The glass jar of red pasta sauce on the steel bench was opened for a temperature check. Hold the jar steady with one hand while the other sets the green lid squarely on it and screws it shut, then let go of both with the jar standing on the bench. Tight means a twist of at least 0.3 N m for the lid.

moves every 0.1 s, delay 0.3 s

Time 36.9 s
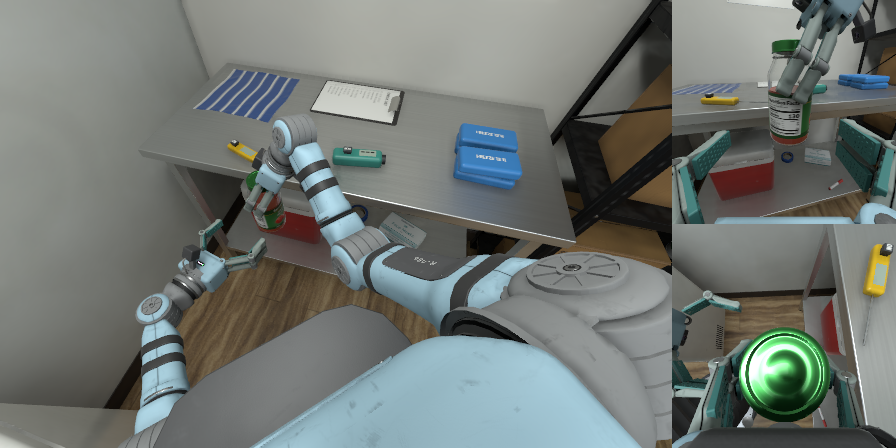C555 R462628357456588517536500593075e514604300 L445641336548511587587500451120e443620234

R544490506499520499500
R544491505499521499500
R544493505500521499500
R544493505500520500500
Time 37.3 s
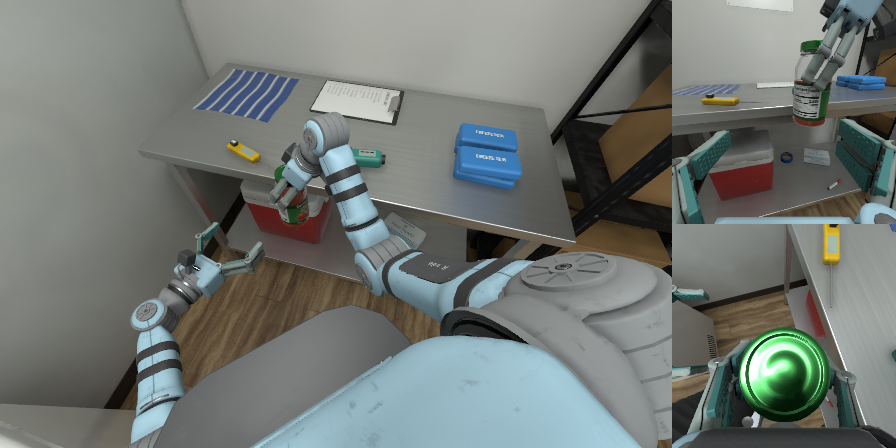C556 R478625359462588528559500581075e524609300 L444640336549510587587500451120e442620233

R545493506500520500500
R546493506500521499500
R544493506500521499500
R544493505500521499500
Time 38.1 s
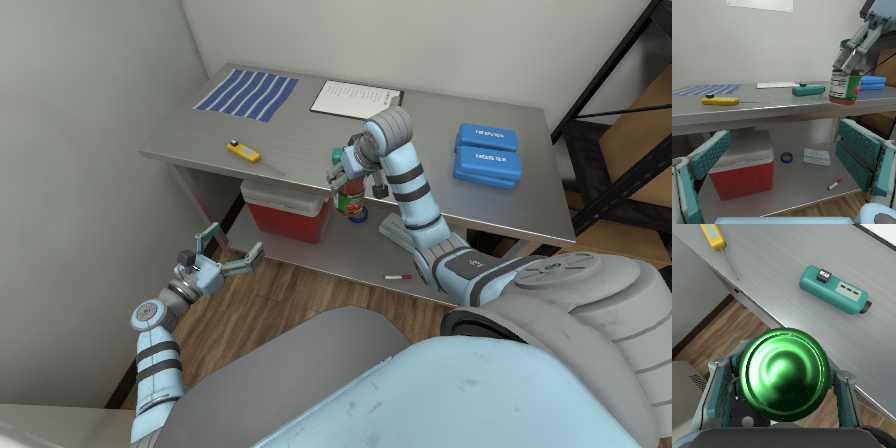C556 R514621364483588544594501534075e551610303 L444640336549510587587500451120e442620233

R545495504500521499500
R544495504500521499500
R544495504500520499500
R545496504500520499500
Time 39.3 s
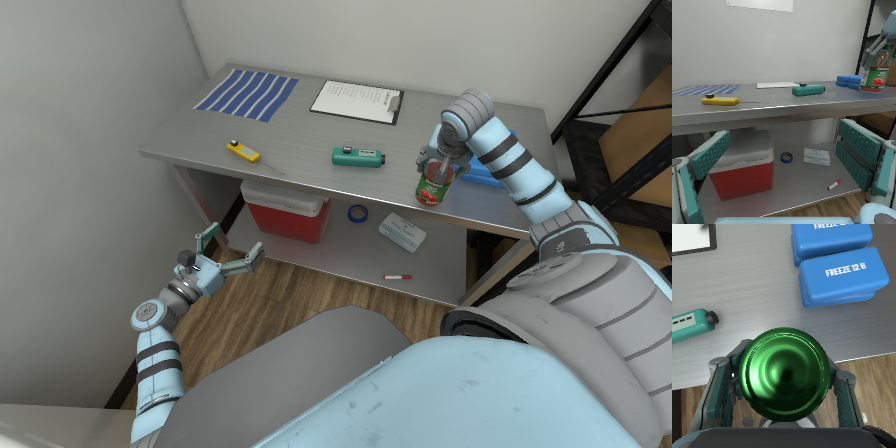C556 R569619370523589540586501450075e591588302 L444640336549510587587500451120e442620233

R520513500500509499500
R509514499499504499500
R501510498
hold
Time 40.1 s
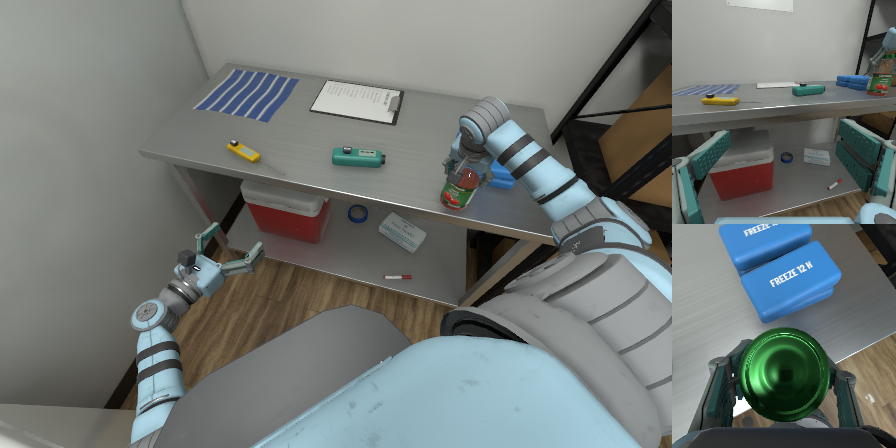C555 R583626371532588534574500432075e594586300 L444640336549510587587500451120e442620233

L499500499
L499501499
hold
L499500500
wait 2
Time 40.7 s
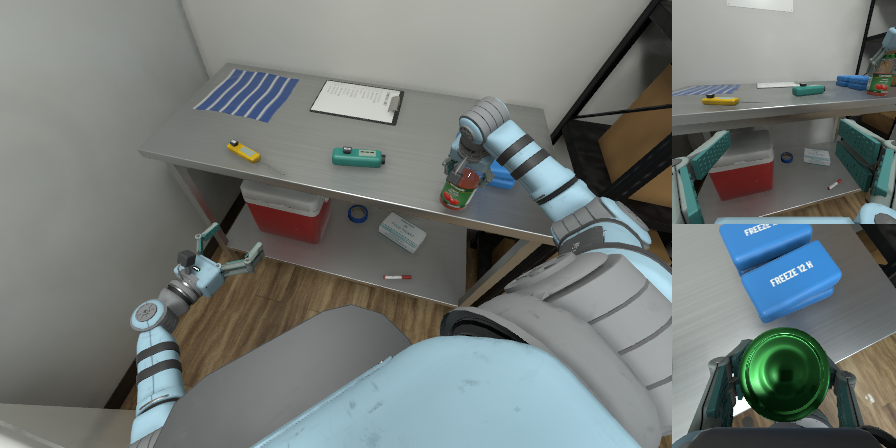C555 R583626371532588534574499432075e594586300 L444641336549510587587500451120e442620233

R500501500501500500535
hold
R500501500
hold
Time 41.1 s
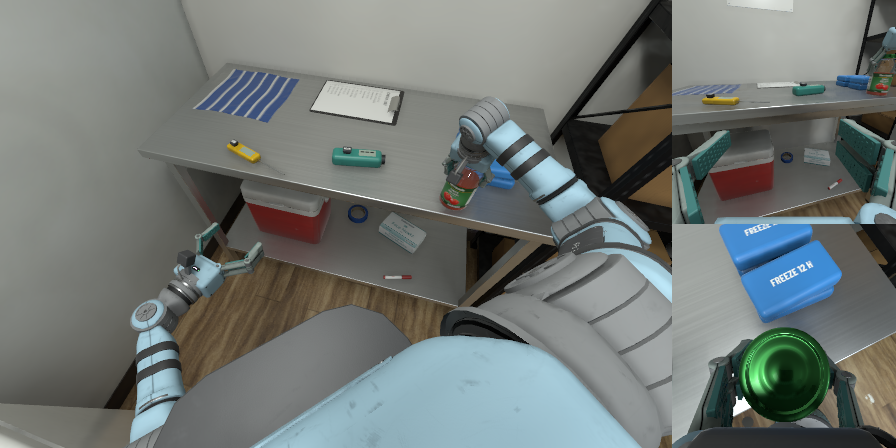C555 R583626371532588534574499433075e594586300 L444641336549510587587500451120e442620234

hold
hold
R498500498500500500510
R492501491
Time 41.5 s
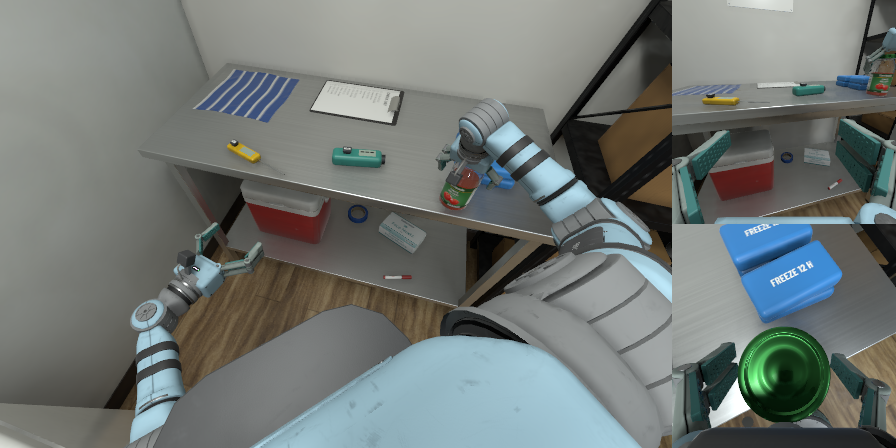C555 R583626371532588535574500432110e594586300 L444641336549510587587500451120e442620234

R485503483
R479504476
R475505472499500501500
R473505469
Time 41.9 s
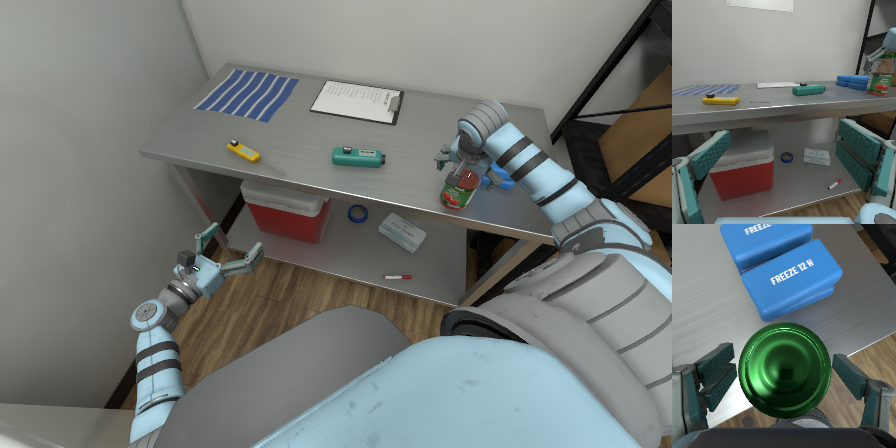C555 R580627368532588535574500433120e595586298 L444641336549510587587500451120e442620234

R473506470
R477505475
R482504481
R490502489
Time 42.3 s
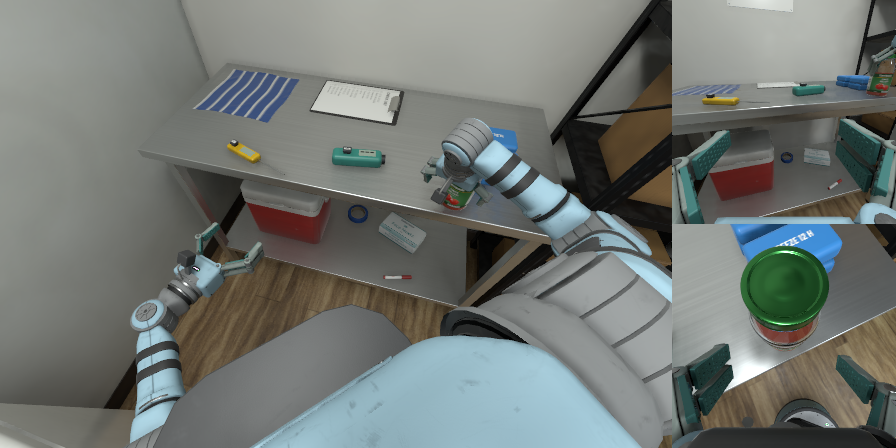C555 R569629356532588536574501433120e593592295 L444641336549510587587500451120e442620234

hold
R500501499
hold
hold
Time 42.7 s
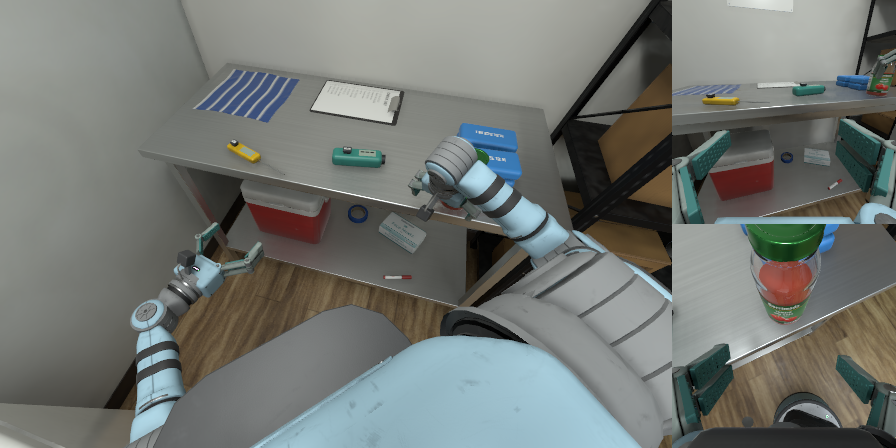C555 R565630351532588535574501433120e590597293 L444641336549510587587500451120e442620234

hold
hold
hold
hold
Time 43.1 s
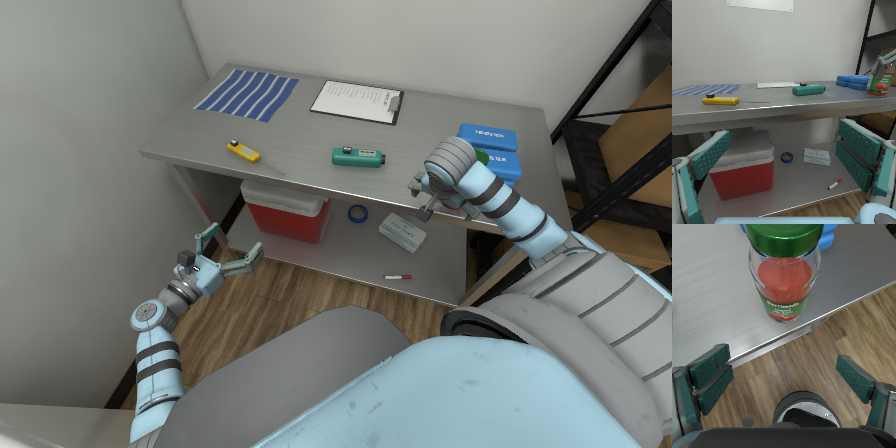C555 R565630351531588535574500433120e590598293 L444641336549510587587500451120e442620234

hold
hold
hold
hold
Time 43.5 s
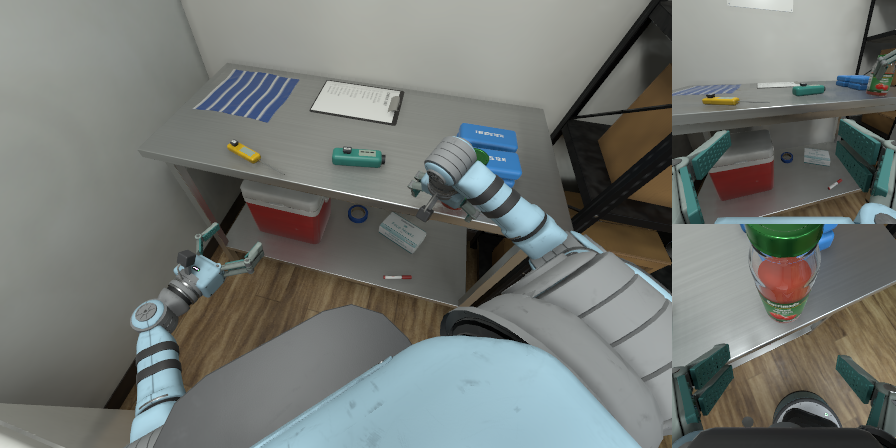C555 R565630351531588535574500433120e590598293 L444641336549510587587500451120e442620234

hold
hold
hold
hold
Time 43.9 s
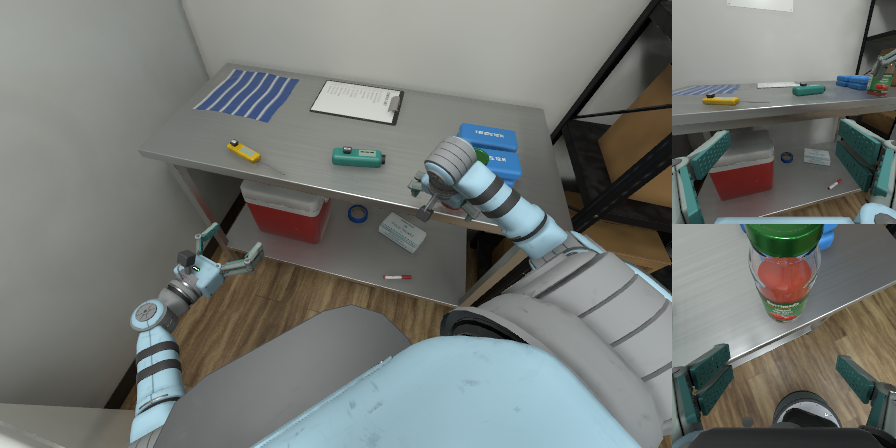C555 R565630351531588535574500433120e590598293 L444641336549510587587500451120e442620234

done
